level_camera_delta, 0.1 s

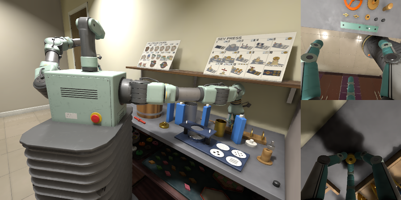R 588 391 840, 24 97 6, -38 15 -91, 22, tips 0 -19 146, 16 10 146, -17 9 146. L -484 118 1162, 0 100 0, 99 0 -12, 142, tips 0 82 147, 71 -41 147, -71 -41 147. Base. Camera 1213, 1 28 96, 100 -4 0

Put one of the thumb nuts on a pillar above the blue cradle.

R497491496513496486485t500510496i489491494m513494494 L500499499500500500500 B500500500
